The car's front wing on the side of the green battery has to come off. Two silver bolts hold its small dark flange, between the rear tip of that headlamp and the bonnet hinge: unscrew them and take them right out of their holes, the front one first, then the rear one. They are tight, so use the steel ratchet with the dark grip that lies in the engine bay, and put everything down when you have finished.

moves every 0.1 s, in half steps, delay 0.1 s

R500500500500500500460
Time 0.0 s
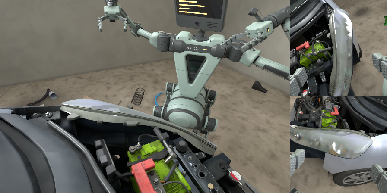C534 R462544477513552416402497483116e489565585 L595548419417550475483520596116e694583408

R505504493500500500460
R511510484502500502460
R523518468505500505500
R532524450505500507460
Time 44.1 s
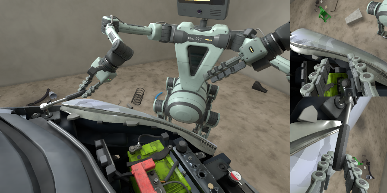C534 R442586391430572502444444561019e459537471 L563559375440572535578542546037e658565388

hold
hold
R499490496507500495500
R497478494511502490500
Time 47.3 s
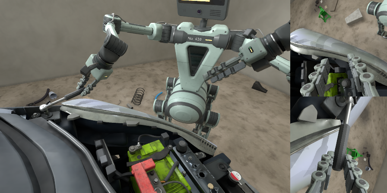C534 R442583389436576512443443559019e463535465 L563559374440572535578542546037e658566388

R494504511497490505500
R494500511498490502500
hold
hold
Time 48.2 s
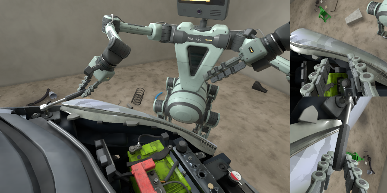C534 R442585390433574506444444561019e461536469 L563559375440572535578542546037e658566388

R500506500500498502500
R497504505500496500500
R491502510500494500500
R488500514502494500500
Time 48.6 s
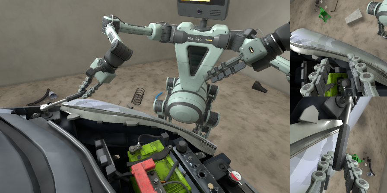C534 R442586390432573503443445561019e460537470 L563559375440572535578542546037e658566388

R485500517504494499500
R481500519504494499500
R479502520504494501500
R481502519505496503500
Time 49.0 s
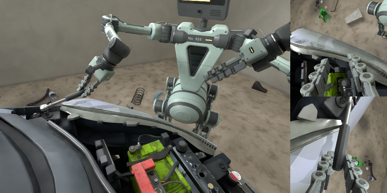C534 R440586392433574499439446558019e458537474 L563559374440572535578542546037e658566388

R481502519505498503500
hold
R483502517
hold
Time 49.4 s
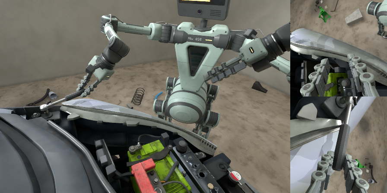C534 R440586392433575498438447558019e457537476 L563560374440572535578542546037e658566388

hold
R477502522507498503500
R472502525507496503500
R468502528507494505500
R468504528507496507500
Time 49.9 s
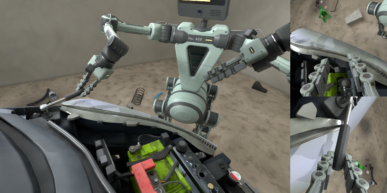C534 R439586393434575495435447555019e456537479 L563559374440572535578542546037e658566388

R468504528507498507500
R468504528
R470506525507500505500
R470506525
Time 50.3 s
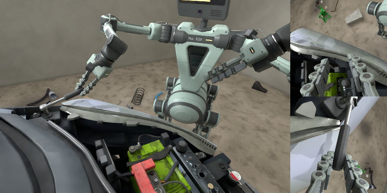C534 R438586394434575493434447554019e455538481 L563560374440572535578542546037e658566388

hold
hold
R466506528507502507500
R463506531507498507500
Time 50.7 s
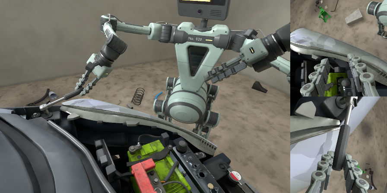C534 R438586394435575492433448553019e455538482 L563560374440572535578542546037e658566388

R459506533507498507500
R457506534507498507500
R457508534
R459508531510502509500
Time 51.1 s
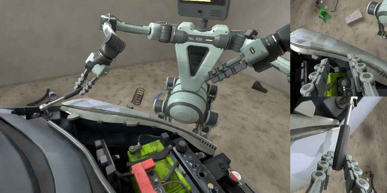C534 R437585395436576489431449551019e454538484 L563560374440572535578542546037e658566388

R459508531510502509500
hold
hold
hold
R455510534508500509500
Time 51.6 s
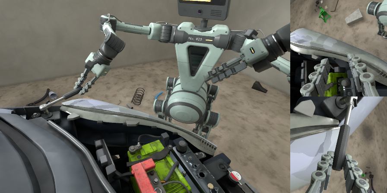C534 R437585395436576489431449551019e454538485 L563560374440572535578542546037e658566388

R449510537508498509500
R447510537510498509500
R447510537510500509500
hold
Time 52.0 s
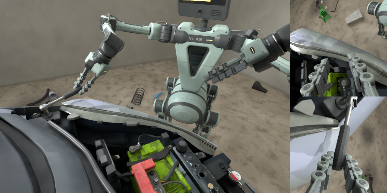C534 R436585396436576486429449548019e453539488 L563560374440572535578542546037e658566388

R451510535
hold
hold
R447512537508502509500
R443512538
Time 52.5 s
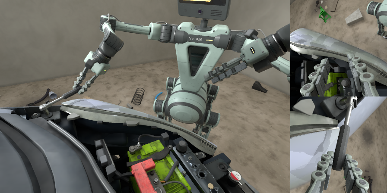C534 R435585396436575485428448547020e452539489 L563560374440572535578542546037e658566388

R442512540510502509500
R440512539510502509500
R442512538
R443512536508506509500
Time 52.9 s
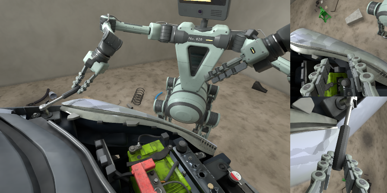C534 R434585397437575482426448543019e452539492 L563560374440572535578542546037e658566388

hold
hold
hold
R441512536508504509500
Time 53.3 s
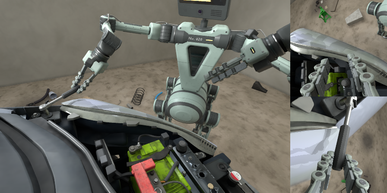C534 R433585397437575481426448542019e451539492 L563560374440572535578542546037e658566388

R433512538508500509500
R431512538508498509500
R435512535508500509500
R440514530507504507500
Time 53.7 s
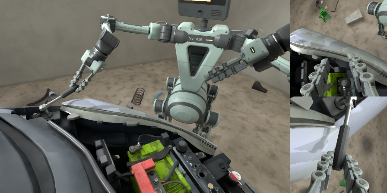C534 R429585400438575476423447535019e450541498 L563559374440572535578542546037e658566388

R449510525
hold
R489494506499510506500
hold
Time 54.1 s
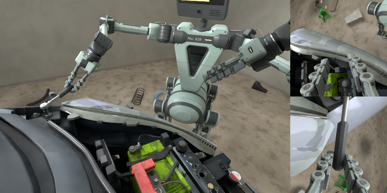C534 R424587402437575478423445532020e450542500 L563559374440572535578542546037e658566388

hold
hold
hold
hold
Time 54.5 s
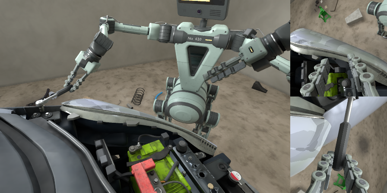C534 R423587402436574479425444534019e450542500 L563559375440572535578542546037e658566388

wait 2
R505486495508502499500
R512472488518498497500e510472464
R511460480528496495500
R505454481533496492500
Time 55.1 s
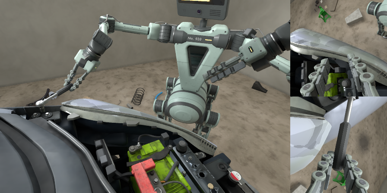C534 R425583401437577486423442528019e452537492 L563559375440572535578542546037e658565388

R503466483527494491500
R500480488517494495500
R497490496
R500496498500500500500
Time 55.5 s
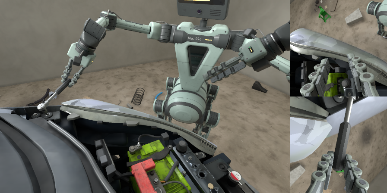C534 R425577398442582499419443514019e455533483 L563559375440572535578542546037e658565388

hold
hold
R498502502500500500500
R498504502502500500500
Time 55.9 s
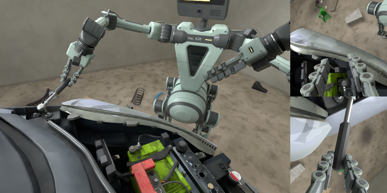C534 R425577398442582499419443514019e455533483 L563559375440572535578542546037e658565388

R498504502
R502504502
R504502501498502500500
R506502501500504500500
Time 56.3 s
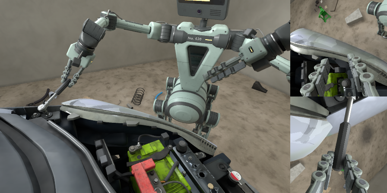C534 R425578398442582500419443514019e455533483 L563559375440572535578542546037e658565388

R510500500500508500500
R516502499500512500500
R525504494496520501500
R535508490494530503500
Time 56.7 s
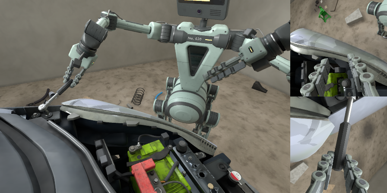C534 R429578397442581505421443524019e457533479 L563559375440572535578542546037e658565388

R542508483494534503500
R543508477494538501500
R544508470494542501500
R543510466495542505500e550492425
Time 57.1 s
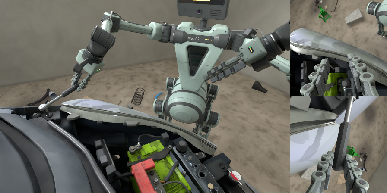C534 R438580392444581519434443548019e464534465 L563559375440572535578542546037e658565388

R540512463493542507500e556490426
R536512463491540510500e557494432
R527512469491532510500e550498447
R518510477493522507500e538502461
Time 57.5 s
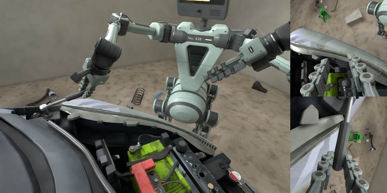C534 R446584384447578533457442569019e476532450 L563560374440572535578542546037e658565388

R510504488495512505500
R503500495
hold
hold
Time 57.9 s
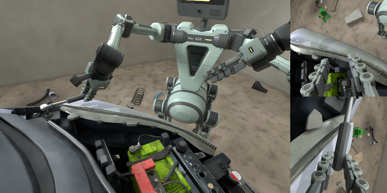C534 R447584383447578533460442571019e479533447 L563559375440572535578542546037e658565388

R502504500498500502500
R499508504498498502500
R484506525498478502500
R467502548500456500500
